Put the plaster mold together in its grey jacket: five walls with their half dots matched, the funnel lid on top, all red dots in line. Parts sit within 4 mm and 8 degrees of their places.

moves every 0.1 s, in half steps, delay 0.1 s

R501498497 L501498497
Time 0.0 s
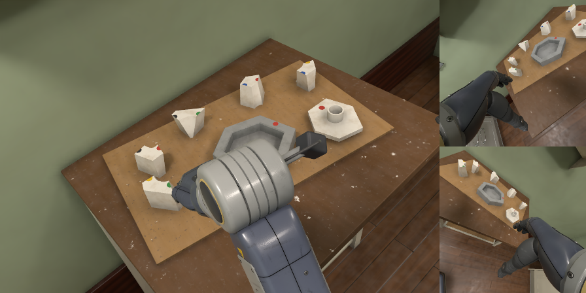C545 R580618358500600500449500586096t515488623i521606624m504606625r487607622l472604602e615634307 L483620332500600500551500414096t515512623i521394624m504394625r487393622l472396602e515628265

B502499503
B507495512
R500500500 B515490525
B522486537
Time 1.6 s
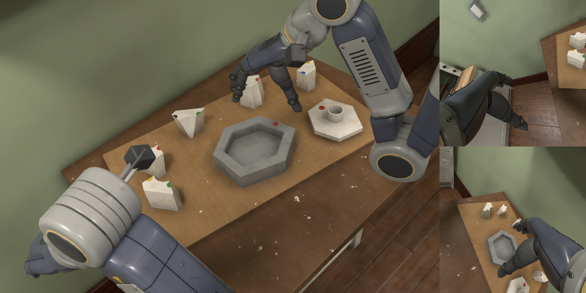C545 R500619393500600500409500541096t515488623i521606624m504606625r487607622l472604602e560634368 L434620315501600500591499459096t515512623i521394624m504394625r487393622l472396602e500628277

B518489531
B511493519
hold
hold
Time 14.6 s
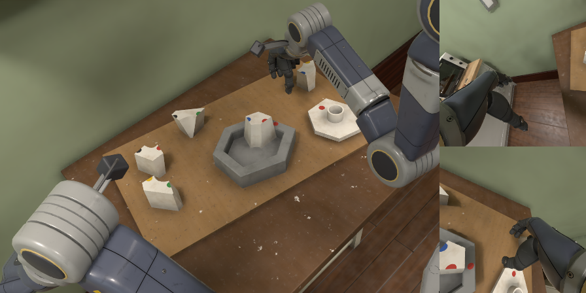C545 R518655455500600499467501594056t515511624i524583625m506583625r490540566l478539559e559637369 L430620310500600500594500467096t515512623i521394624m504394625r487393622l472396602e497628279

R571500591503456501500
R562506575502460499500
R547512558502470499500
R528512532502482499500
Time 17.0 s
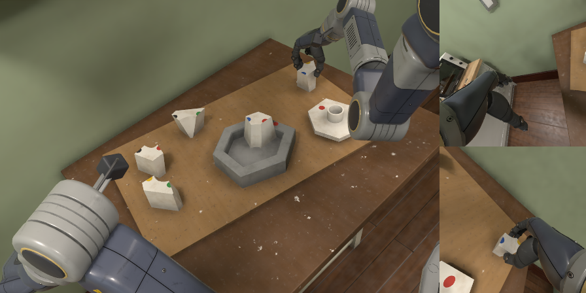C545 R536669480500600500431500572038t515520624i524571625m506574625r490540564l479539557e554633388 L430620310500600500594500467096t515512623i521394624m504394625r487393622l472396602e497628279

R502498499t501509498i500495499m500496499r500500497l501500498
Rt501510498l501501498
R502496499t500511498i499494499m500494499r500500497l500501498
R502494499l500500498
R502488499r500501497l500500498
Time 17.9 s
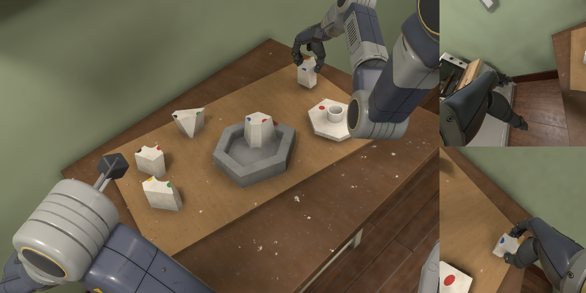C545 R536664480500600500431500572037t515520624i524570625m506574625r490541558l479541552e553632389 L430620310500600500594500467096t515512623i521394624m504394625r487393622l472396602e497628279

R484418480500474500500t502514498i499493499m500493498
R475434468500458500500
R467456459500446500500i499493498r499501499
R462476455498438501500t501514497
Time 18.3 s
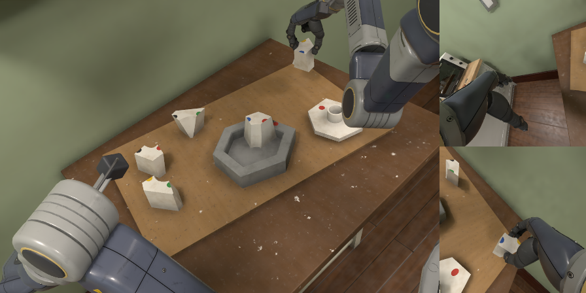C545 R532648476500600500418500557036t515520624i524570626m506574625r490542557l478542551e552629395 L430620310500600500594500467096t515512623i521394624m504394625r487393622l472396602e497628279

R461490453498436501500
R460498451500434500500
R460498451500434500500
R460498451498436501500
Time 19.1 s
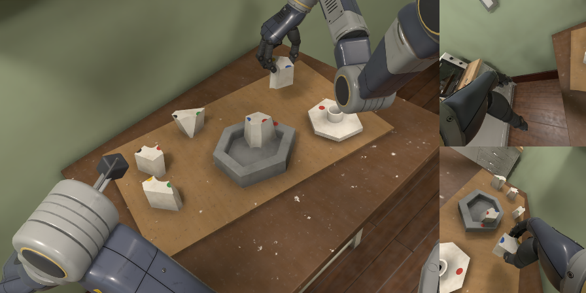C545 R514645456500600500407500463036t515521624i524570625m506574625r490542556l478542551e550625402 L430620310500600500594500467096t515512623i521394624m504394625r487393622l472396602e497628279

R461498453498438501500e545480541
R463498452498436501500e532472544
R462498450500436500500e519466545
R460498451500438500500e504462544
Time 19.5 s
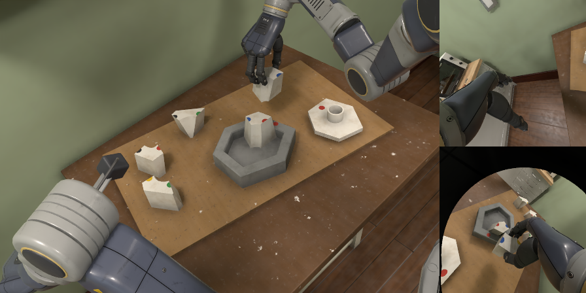C545 R505645446500600500435501424036t515521624i524570625m506574625r490542556l478542551e558621410 L430620310500600500594500467096t515512623i521394624m504394625r487393622l472396602e497628279

R459498452498438501500e490458543
R459496452498436501500e478452543
R460496451499436503500e468452537
R460496451499436503500e458450531
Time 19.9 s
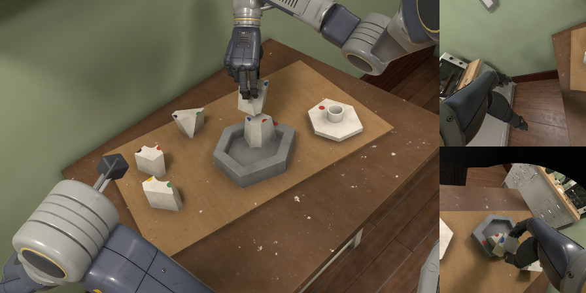C545 R496645436501600500479501402036t515521624i524570625m506574625r490542556l478542551e556612419 L429620310500600500594500467096t515512623i521394624m504394625r487393622l472396602e497628279

R461498453500438500500e451448526
R467498459500446500500e450454517
R474496467500456500500e455462510
R484496477500472500500e468474505
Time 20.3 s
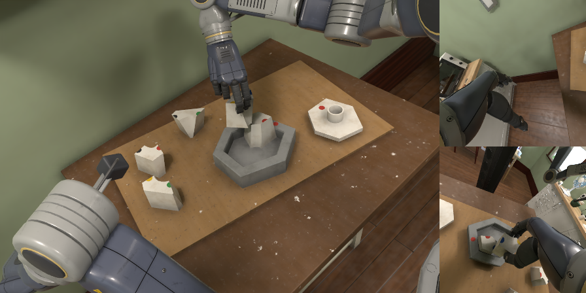C545 R488646426500600500526500403036t515521624i524570625m506574625r490542556l478542551e547602425 L429620310500600500594500467096t515512623i521394624m504394625r487393622l472396602e497628279

R493496488498486501500
hold
Re498490504
R502498496
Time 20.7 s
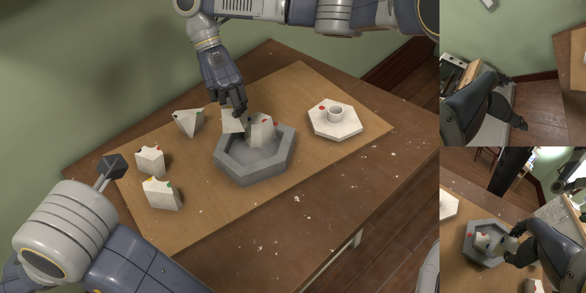C545 R485645424500600500539500408036t515521624i524570625m506574625r490542556l478542551e543598426 L430620310500600500594500467096t515512623i521394624m504394625r487393622l472396602e497628279

hold
hold
R502502499499498498500
R504510500498498497500e492490502
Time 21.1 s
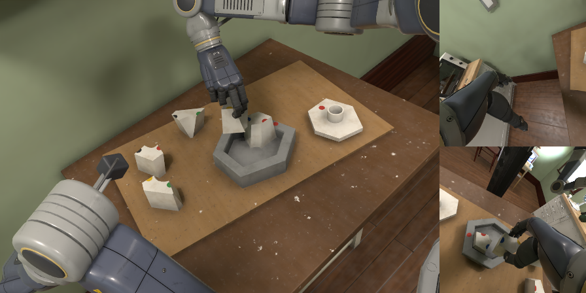C545 R485645424500600500539500408036t515521624i524570625m506574625r490542556l478542551e543597426 L430620310500600500594500467096t515512623i521394624m504394625r487393622l472396602e497628279

R504524500e496488505
R502536499e495492503
R502542496e494496501
R502542496e491502496
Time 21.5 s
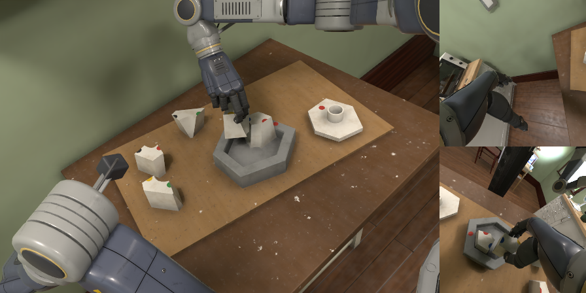C545 R485651424502600499540498408036t515521624i524570625m506574625r490542556l478542551e542596427 L430620310500600500594500467096t515512623i521394624m504394625r487393622l472396602e497628279

R502538499
R499534498
R497526499
R498518501
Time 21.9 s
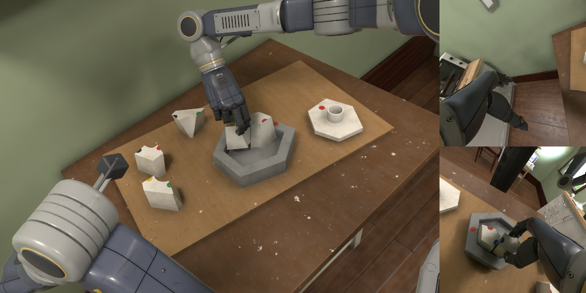C545 R485660424502600499540498408036t515521624i524570625m506574625r490542556l478542551e541597425 L430620310500600500594500467096t515512623i521394624m504394625r487393622l472396602e497628279

R499512498
R501508497
R501506497
R502506499
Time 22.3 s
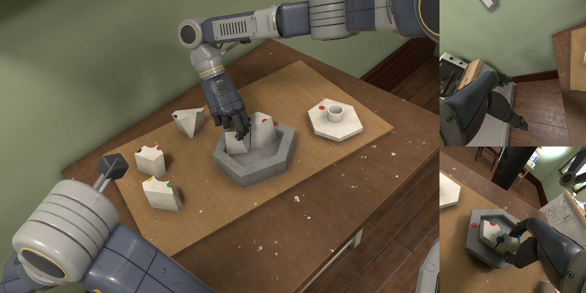C545 R485664424501600499540498408036t515521624i524570625m506574625r490542556l478542551e539598424 L429620310500600500594500467096t515512623i521394624m504394625r487393622l472396602e497628279

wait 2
Rt500510498i499495499m500494498r500501500
R501498497t500503500i500498500m500498500
Rt500499500i500501500m500501500r500499500
Rt500498500i500502500m500502500r500499500
Rt500497500i500503500m500504500
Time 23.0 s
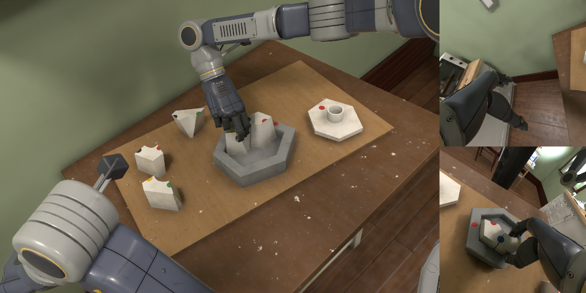C545 R485665424501600499540498408039t515519624i524571625m506575626r490542556l478542551e539598424 L430620310500600500594500467096t515512623i521394624m504394625r487393622l472396602e497628279

Rt500496500i500504500m500504500
Rt500496500i500507500m500504500r500500503l501498502
Rm500502500r500499504l501497503
Rr500499508l500499504
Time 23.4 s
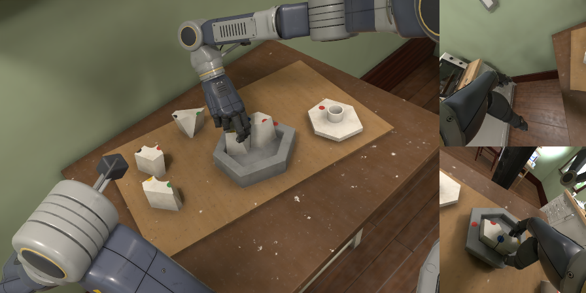C545 R484665424501600499540498408048t515515624i524577625m506579625r490541558l479541552e539598424 L429620310500600500594500467096t515512623i521394624m504394625r487393622l472396602e497628279

R503496498r500499506l500499503
R502488499
R502480499t500502500i499499500m500499500r500500503l501499504
R502464496t500501500m500498500l500500502
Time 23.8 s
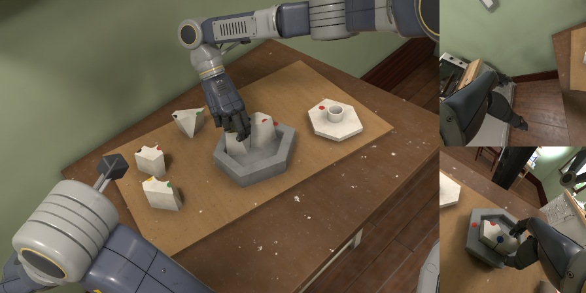C545 R484664424501600499540498408050t515514624i524579625m506580625r490540564l478539556e539598424 L430620310500600500594500467096t515512623i521394624m504394625r487393622l472396602e497628279

R501454495
R496464493500502500500m500499500l500500502
R487480485500508500500
R466492469500518500500e483496494
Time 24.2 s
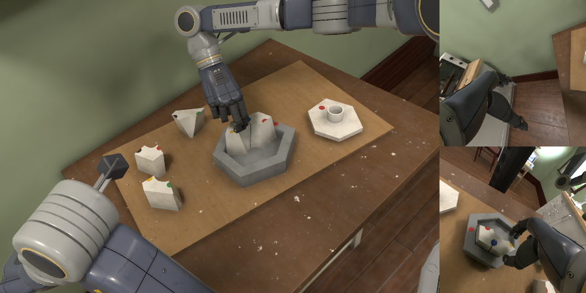C545 R484656424501600499538498408048t515515624i523578625m506578625r490540566l478539559e540596426 L430620310500600500594500467096t515512623i521394624m504394625r487393622l472396602e497628279

R447498452500526500500e472500488
R431498436501534502500e467506482
R420498426501542502500
R415498422501544502500
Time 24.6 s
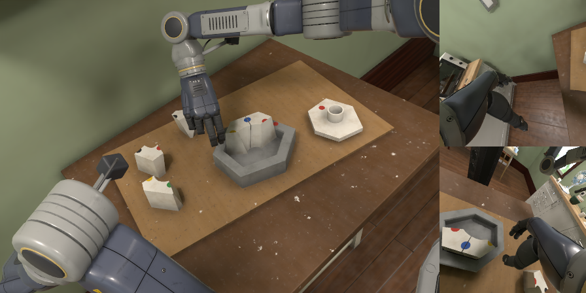C545 R470656412501600499517499401048t515515624i523578625m506578625r490540566l478539560e536597423 L429620310500600500594500467096t515512623i521394624m504394625r487393622l472396602e497628279

R414500423501544502500
R415500425501544502500
R418500427501542502500e462502471
R431506436501536502500e466498473
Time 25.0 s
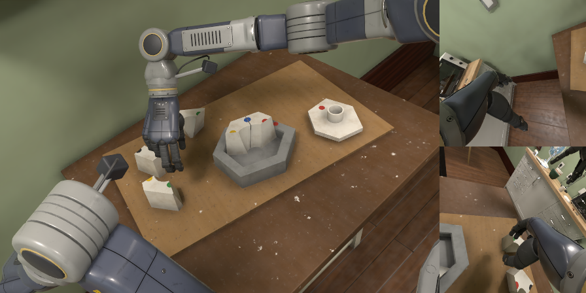C545 R451656396501600499483499401048t515515624i523578625m506578625r490540566l478539560e528599417 L429620310500600500594500467096t515512623i521394624m504394625r487393622l472396602e497628279

R446512450502528503500
R467512471502518503500
R485508486501508502500
R497504495
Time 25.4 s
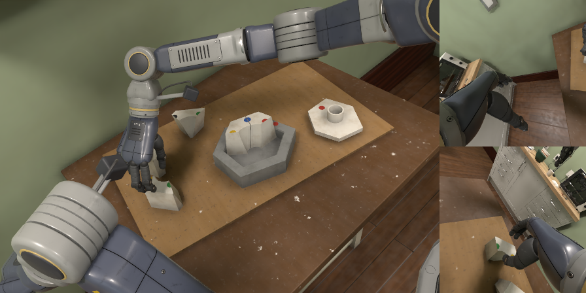C545 R440658387500600500466500406048t515515624i523578625m506578625r490540566l478539560e522600412 L429620310500600500594500467096t515512623i521394624m504394625r487393622l472396602e497628279

hold
hold
hold
hold
R502512499
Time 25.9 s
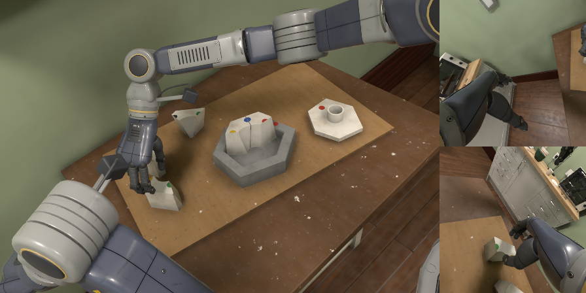C545 R440659387500600500466500406048t515515624i523578625m506578625r490540566l478539560e521600411 L429620310500600500594500467096t515512623i521394624m504394625r487393622l472396602e497628279

R500528500t500504500i500496500m500496500
R500538500t500505500i500495500m500495500
R502538499m500495500
R503530498t500504500i500495500m500495500
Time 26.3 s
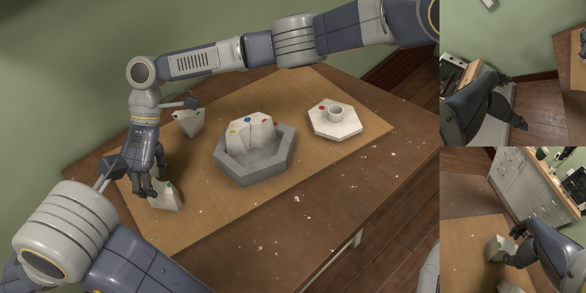C545 R439664387500600500466500406042t515518624i523575625m506575625r490540566l478539560e520601409 L429620310500600500594500467096t515512623i521394624m504394625r487393622l472396602e497628279

R502520499t500504500i500495500m500495500
R502510499t500504500i500495500m500495500
Rt500504500i500495500m500495500
Rt500499500i500495500m500499500
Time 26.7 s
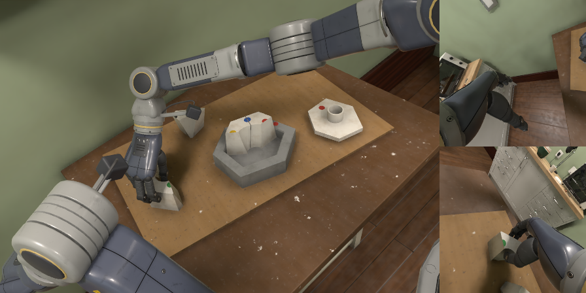C545 R439669387500600500466500406033t515522625i523570625m506570626r490540566l478539560e520603407 L429620310500600500594500467096t515512623i521394624m504394625r487393622l472396602e497628279

Ri500495500
Rt500505499i500499500m500497499
Rt501512498i500498499m500494498r500500498l501501498
Rt501517496i499496498m500492497r500500497
Ri499494498l501500497
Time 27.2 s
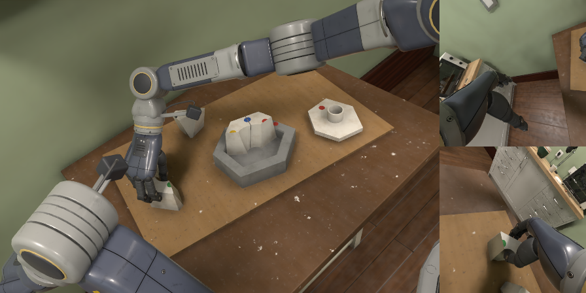C545 R439669387500600500466500406030t515523624i524567625m506568626r490540566l479539559e520603407 L429620310500600500594500467096t515512623i521394624m504394625r487393622l472396602e497628279

Ri499493498m500492497r500500497l501500497
Rr500500497
Rr500500497l500500498
Rr500500497l500500498
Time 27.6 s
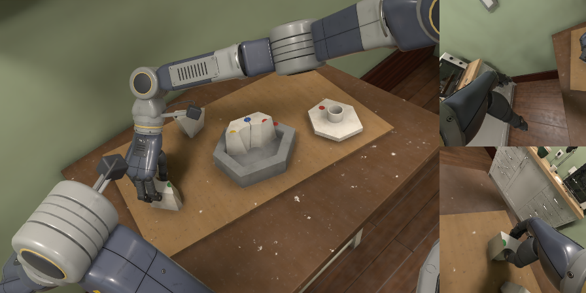C545 R439669387500600500466500406029t515523624i523567625m507568625r490540562l479539556e520603407 L429620310500600500594500467096t515512623i521394624m504394625r487393622l472396602e497628279

R503494498
R503490498r500501497l500501498
R502480499
R502456499500502500500
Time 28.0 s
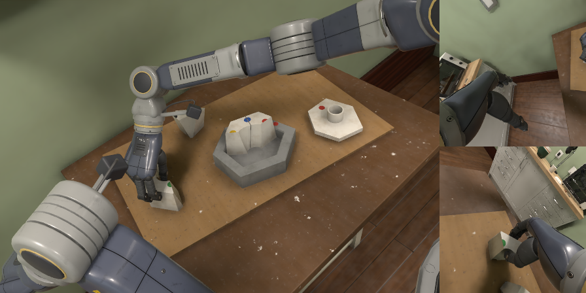C545 R440669387500600500466500406029t515524624i523567625m507568625r490541559l479540553e520603407 L429620310500600500594500467096t515512623i521394624m504394625r487393622l472396602e497628279

R507434500m499492498r500501498l500501498e512482528
R524420509500508500500e531484542
R540418521500516500500e552494546
R563432533500524500500r499501499l500501499e578508547
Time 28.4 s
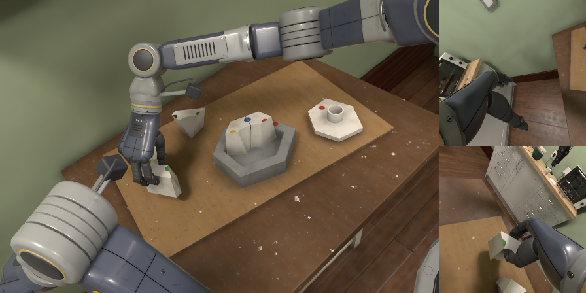C545 R442654389500600500461500408029t515524624i523567625m506568626r490542557l478541551e524600414 L429620310500600500594500467096t515512623i521394624m504394625r487393622l472396602e497628279

R584452541500532500500e601520543
R596474546500538500500e617530530
R600490549497540499500e621536513
R598496550497538499500e616536497
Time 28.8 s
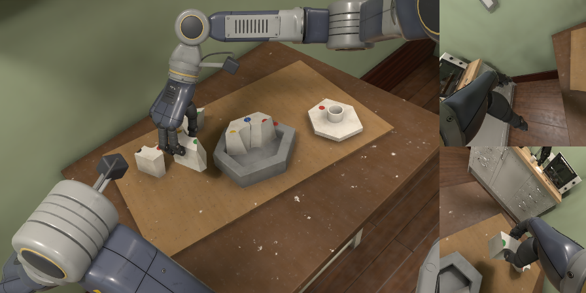C545 R461646398499600501439500421029t515524624i523567625m506568626r490542556l478542551e547605423 L430620310500600500594500467096t515512623i521394624m504394625r487393622l472396602e497628279

R594498547500536500500e608532483
R580498539502532499500e589524478
R564498530501524497500e564516479
R538498517499514498500e536508486
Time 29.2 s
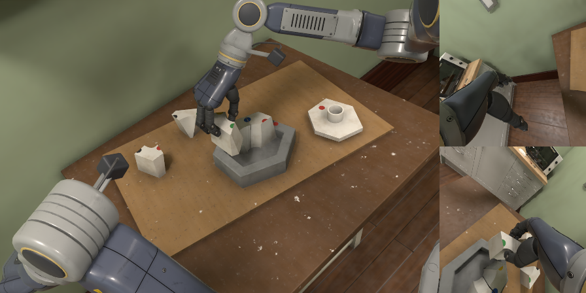C545 R480645408499600500420500440029t515524624i523567625m506568626r490542556l478542551e572612420 L430620310500600500594500467096t515512623i521394624m504394625r487393622l472396602e497628279

R517498506499506498500
R507500500
R503498501502500499500
hold
